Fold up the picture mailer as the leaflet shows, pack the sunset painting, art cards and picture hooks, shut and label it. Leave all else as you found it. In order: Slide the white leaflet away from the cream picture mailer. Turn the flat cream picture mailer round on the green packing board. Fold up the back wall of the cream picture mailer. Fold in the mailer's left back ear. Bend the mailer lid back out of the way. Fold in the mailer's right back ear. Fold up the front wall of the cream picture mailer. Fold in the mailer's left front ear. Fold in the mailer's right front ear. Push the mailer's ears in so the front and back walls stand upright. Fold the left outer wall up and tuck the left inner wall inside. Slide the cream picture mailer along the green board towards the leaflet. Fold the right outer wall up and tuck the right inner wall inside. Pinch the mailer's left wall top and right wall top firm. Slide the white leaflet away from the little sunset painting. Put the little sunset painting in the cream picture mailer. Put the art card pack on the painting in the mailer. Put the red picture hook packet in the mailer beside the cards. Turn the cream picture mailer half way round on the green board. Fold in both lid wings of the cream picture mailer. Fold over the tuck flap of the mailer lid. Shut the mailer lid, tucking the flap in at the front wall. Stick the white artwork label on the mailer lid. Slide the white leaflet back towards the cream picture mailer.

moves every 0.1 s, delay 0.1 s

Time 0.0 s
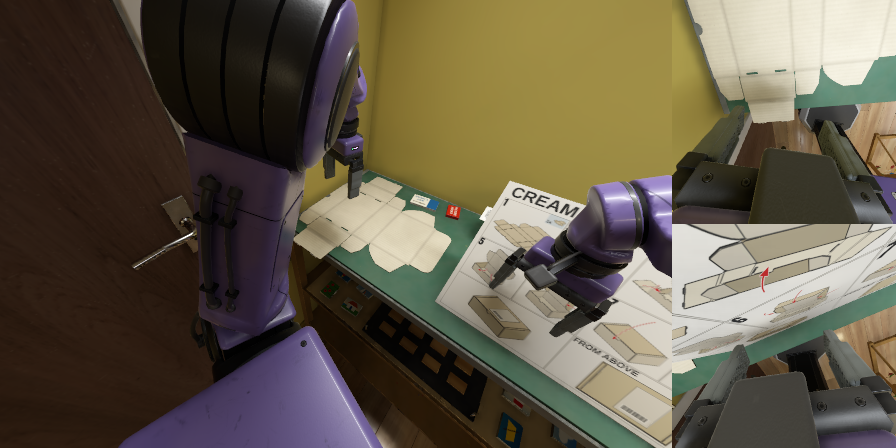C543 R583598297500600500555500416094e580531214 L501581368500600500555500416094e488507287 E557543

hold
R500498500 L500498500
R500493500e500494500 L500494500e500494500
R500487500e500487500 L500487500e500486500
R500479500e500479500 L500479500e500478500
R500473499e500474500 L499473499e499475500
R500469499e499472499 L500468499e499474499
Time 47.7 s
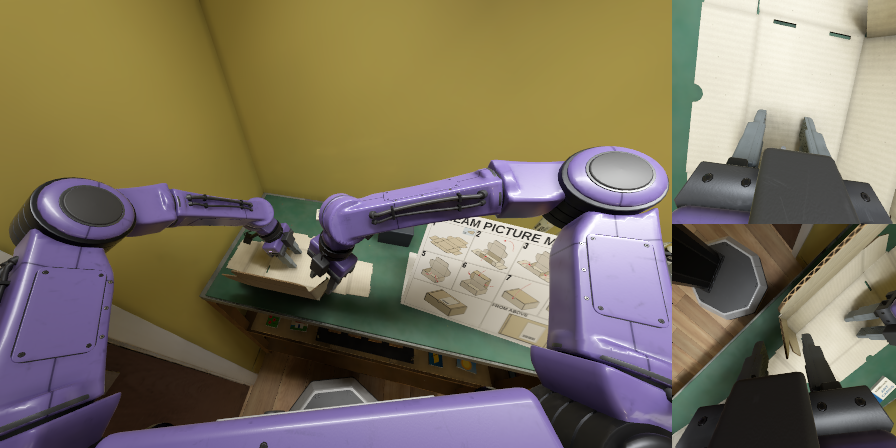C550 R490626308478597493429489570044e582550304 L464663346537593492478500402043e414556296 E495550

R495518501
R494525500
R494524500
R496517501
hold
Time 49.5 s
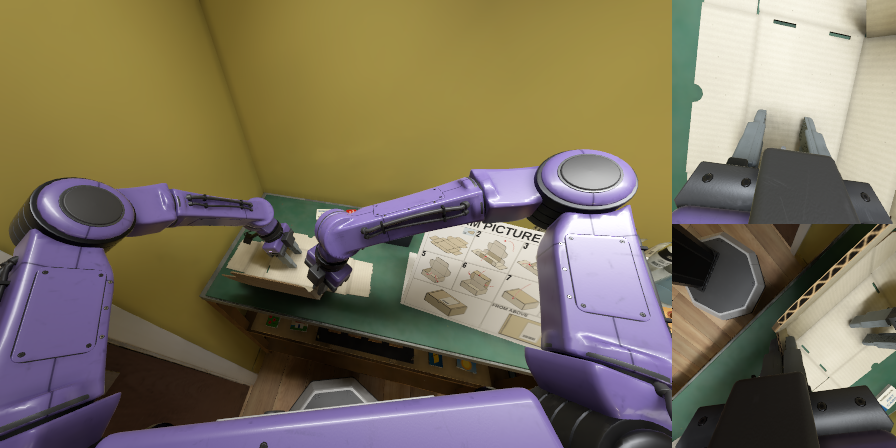C550 R488635308479598496429487569006e578552306 L464663346537593492478500402043e414556296 E495550

R500495502509500498500e495489497
R500495502509500498500
R501495503509500498500
R501495503509500497500
R501496503509499497500
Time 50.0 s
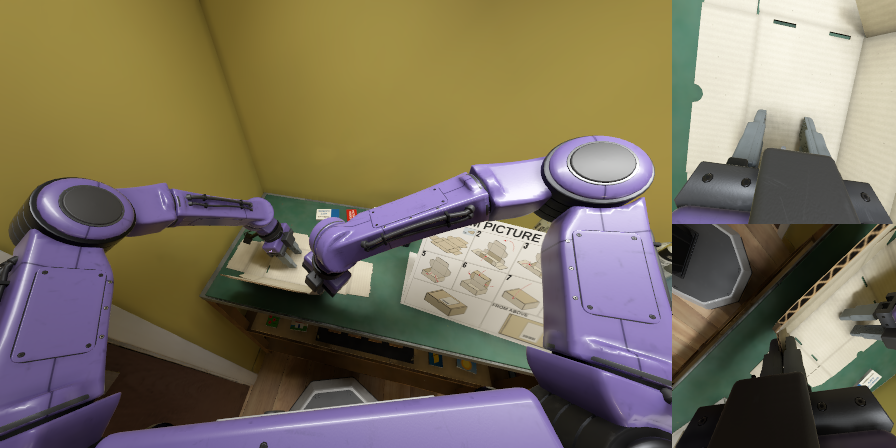C550 R488633308481598510429479567006e575547305 L464663346537593492478500402043e414556296 E495550

R501496503509499497500
R501497503509500497500
R501497504510500498500
R501498504510500498500
R500498504510500497500
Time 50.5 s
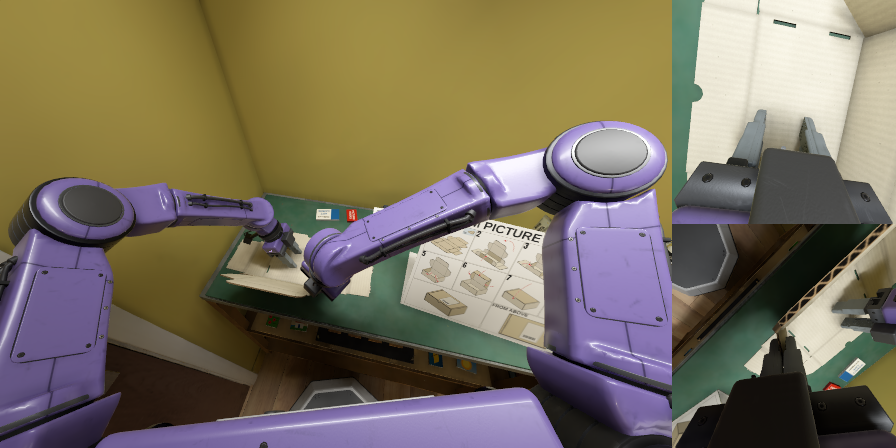C550 R488631308484596523428473563006e571542303 L464663346537593492478500402043e414556296 E495550

R500499505510501497500
R501499505510501497500e485490496
R501500505511501497500e485492497
R501501506510500497500e484492497
R501502505508500497500e487494498
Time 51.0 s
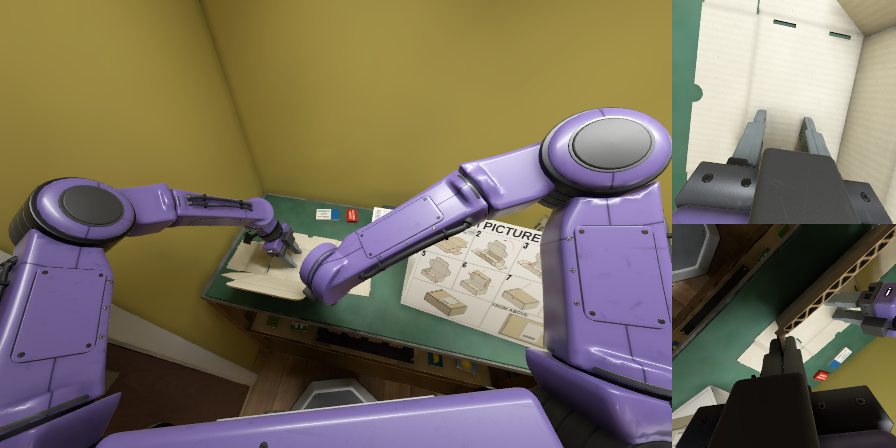C550 R488631309486592536427466559006e567538302 L464663346537593492478500402043e414556296 E495550

Re491496498
hold
hold
hold
R501502505501501499500
R501502506502501499500
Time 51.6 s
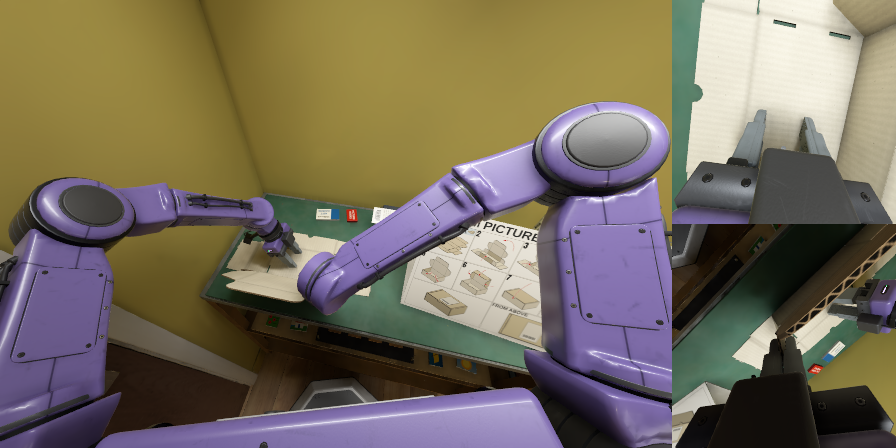C550 R488631310488590541426464557006e564536302 L465663346537593492478500402043e414556296 E495550

R501502508503501499500
R501502508
R501502508503500498500
R501502508503501499500
R502502508499505503500
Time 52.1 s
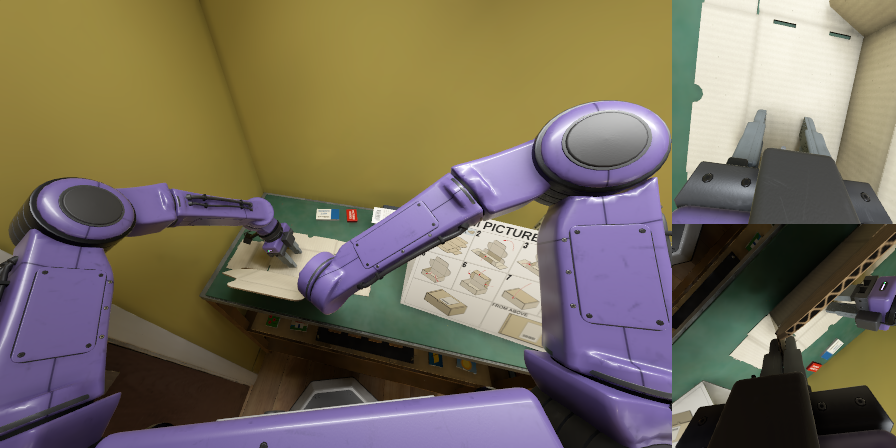C550 R488631311488589543426463556006e564536302 L464663346537593492478500402043e414556296 E495550

R504501508495510508500
R504500509491514512500
R505500508490516512500
R504501508489517512500
R504501507489517511500e522511501
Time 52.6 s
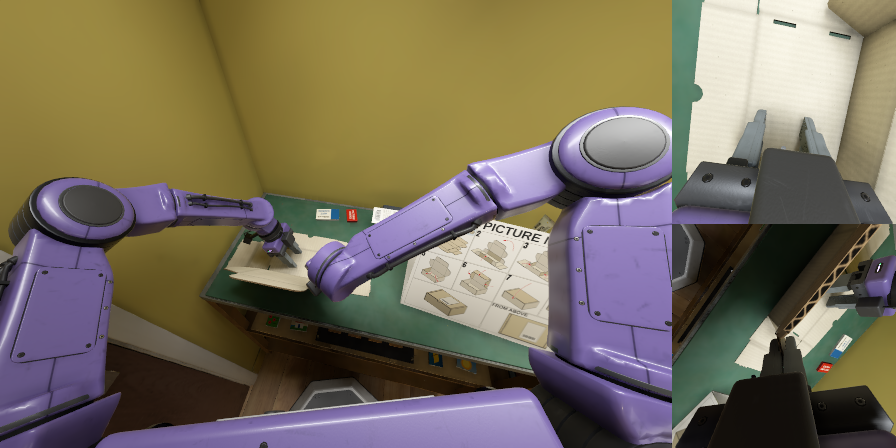C550 R489630313482591538439460568006e571538302 L464663346537593492478500402043e414556296 E495550

R503501507489517511500e521511501
R503501507489517510500e519511500
R503501507489518510500e517509499
R503501506489518509500
R502501507488518509500
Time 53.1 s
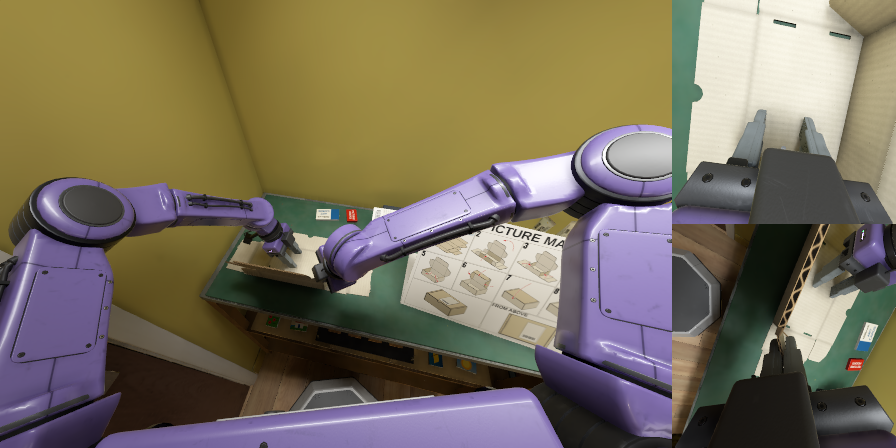C550 R491630315475593528465465587006e580543302 L464663346537593492478500402043e414556296 E495550

R502500507488518508500
R501500507488519508500
R501500506489519508500
R500500504493520507500e506502498
R499500502496521506500
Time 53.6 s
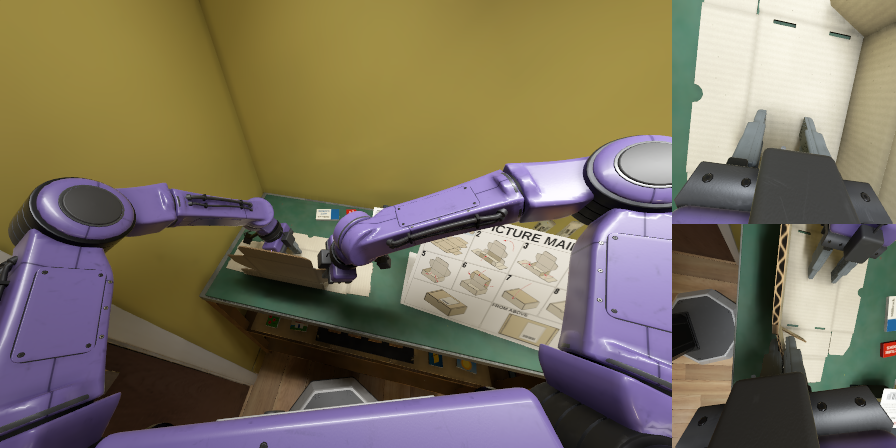C550 R492630316470594518494479598006e585545301 L464663346537593492478500402043e414556296 E495550

R498500500499522506500
R498500499500522506500
R498500499500522506500
R497500500500522505500e493492499
R497500500499522505500
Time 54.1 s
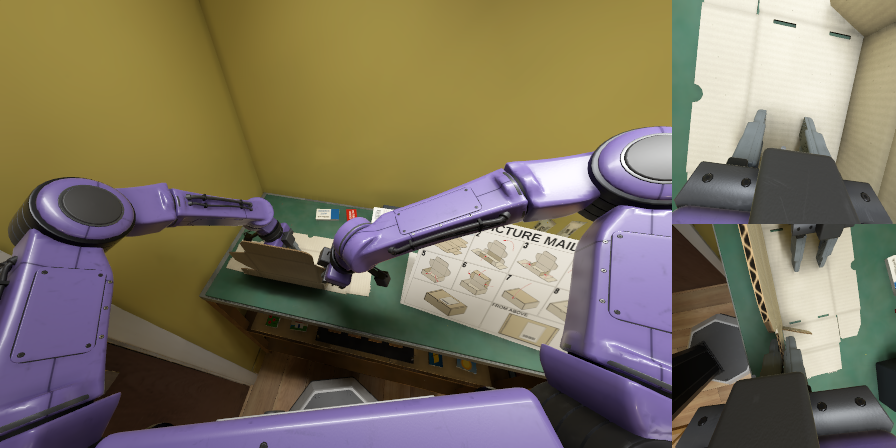C550 R492630316471592525527483595006e583541300 L464663346537593492478500402043e414556296 E495550

R497500500500522505500
R497500500500522505500
R497500500500522504500
R496500501500522504500
R496500501500522504500e483492500
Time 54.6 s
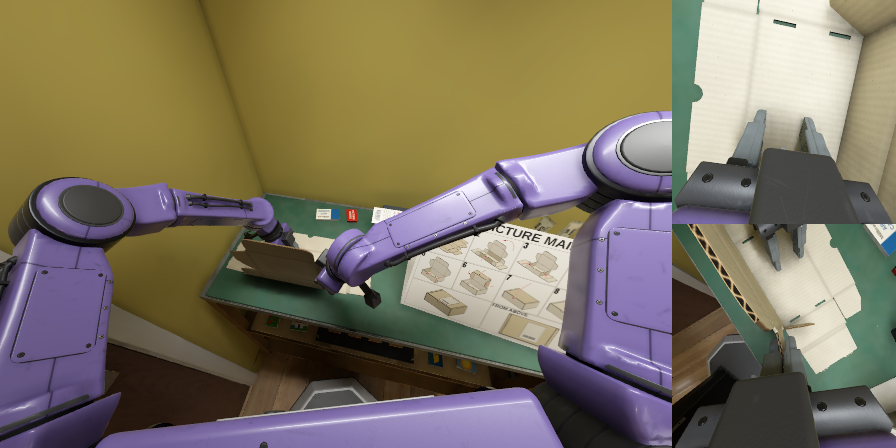C550 R492630314475591532557487581006e577537299 L464663346537593492478500402043e414556296 E495550

R496500501500522504500e482493500
R496500501500519503500
R498500502500507501500
R500501502501492499500
R501501503502482498500
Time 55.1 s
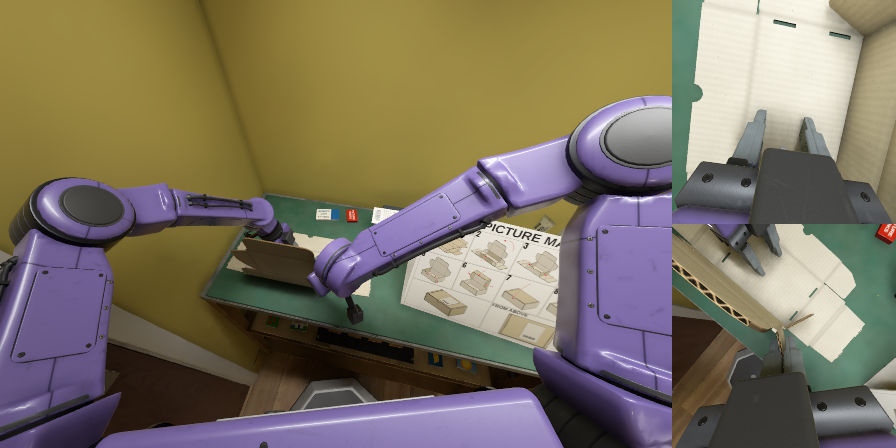C550 R491630314481591538578490561006e570534299 L464663346537593492478500402043e414556296 E495550

R501501502502478497500
R501501502502477497500e519510501
R501501502502477497500
R500500503502477496500
R500500503502478496500
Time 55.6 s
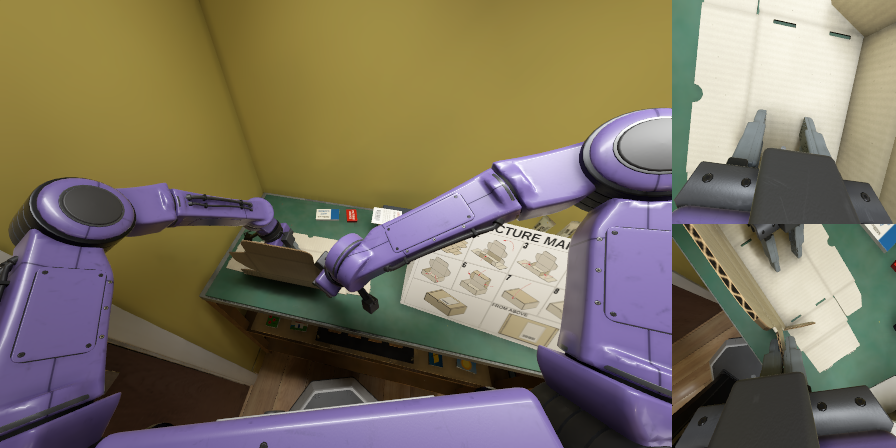C550 R491630314474591533556486582006e578538300 L464663346537593492478500402043e414556296 E495550

R500500503502478496500e512509501
R500500503501479495500
R499500503501485496500
R499500502501492497534
R499500502
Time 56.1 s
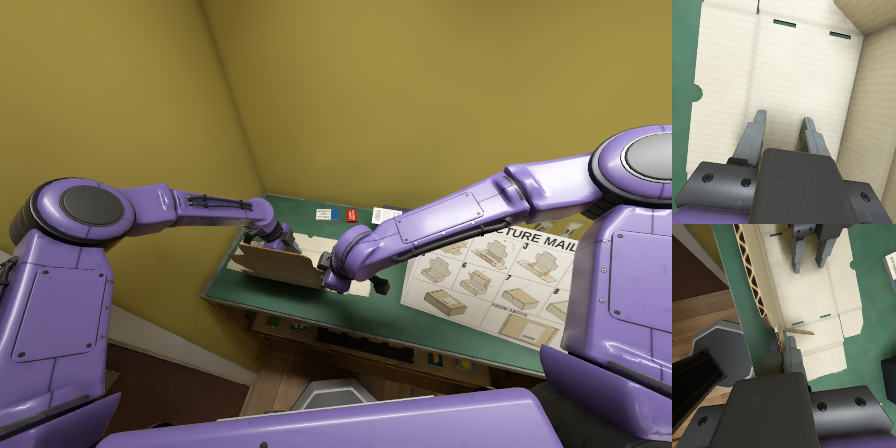C550 R492631314468591526526482595006e583542300 L464663346537593492478500402043e414556296 E495550

hold
R500501502
hold
hold
hold
R503490500
